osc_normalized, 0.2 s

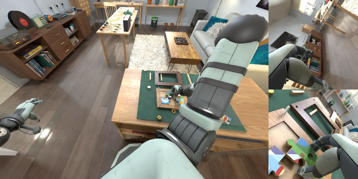R 272 -510 37, 1 0 -100, 76 -66 1, 51, tips 13 6 105, 19 70 105, 6 70 105, -8 36 47. L 558 262 161, 44 4 -90, -84 38 -39, 81, tips 13 10 103, 18 -89 104, 3 -89 105, -11 -90 102. Base. Head -34 52. Camera 116 -43 600, 51 -34 -79, -56 -83 0

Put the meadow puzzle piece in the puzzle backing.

[0.003, -0.004, 0.000, 0.000, 0.000, 0.000, 0.10, -0.003, -0.029, 0.001, -0.002, 0.013, 0.002, -0.003, 0.012, 0.002, 0.000, 0.000, 0.000, 0.000, 0.000, 0.000, 0.000, 0.000, 0.000, -1.00, 0.000, 0.000, 0.000, 0.000, 0.000, 0.000, 0.000, 0.000, 0.000, 0.000, 0.000, 0.000, 0.000, 0.000, 0.000, 0.000, 0.000]
